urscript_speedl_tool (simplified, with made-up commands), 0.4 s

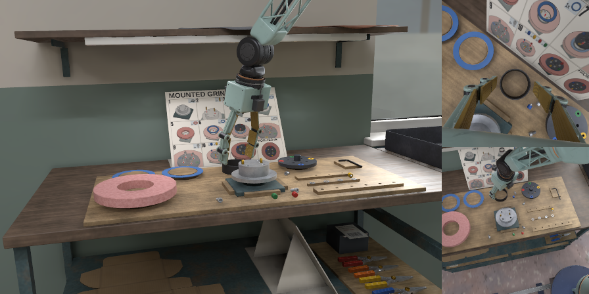R 45 310 1313, -17 97 19, 74 0 67, 108. Base. Camera 381, -1 21 98, 100 3 0

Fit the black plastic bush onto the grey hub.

speedl(in_tool([0.001, 0.000, 0.005, 0.00, 0.01, 0.00]), a=5)
rq_move(99)
set_base([0.000, 0.000, 0.000])
